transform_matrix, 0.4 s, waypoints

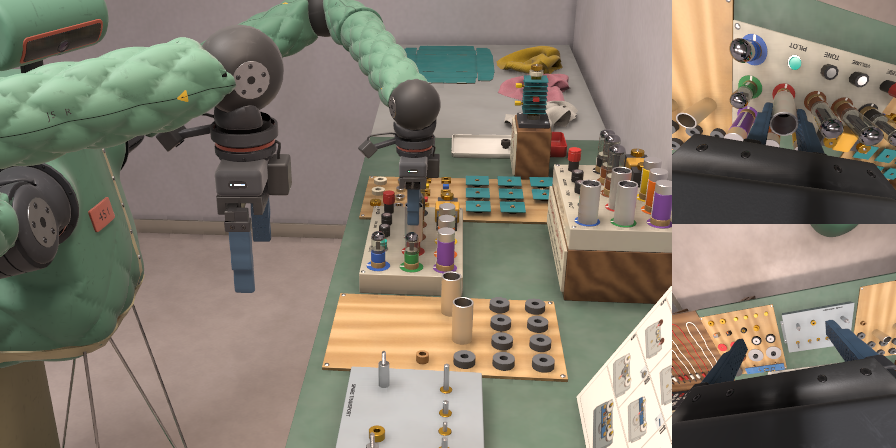R 508 -539 347, 0 0 -100, 0 100 0, 110. L 689 89 111, 0 1 -100, 5 100 1, 32. Base. Camera 676 -1408 793, -8 90 -42, 100 7 -3
right matrix: -1.000 0.000 -0.002 0.508 0.000 1.000 0.001 -0.539 0.002 0.001 -1.000 0.347; gripper: 0.110
left matrix: -0.999 0.055 0.002 0.689 0.055 0.998 0.005 0.089 -0.002 0.006 -1.000 0.111; gripper: 0.032
base: 0.000 0.000 0.000

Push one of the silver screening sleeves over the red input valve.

right matrix: -1.000 0.000 -0.002 0.507 0.000 1.000 0.002 -0.539 0.002 0.002 -1.000 0.347
left matrix: -0.998 0.055 0.002 0.689 0.055 0.998 0.005 0.089 -0.001 0.006 -1.000 0.106; gripper: 0.000
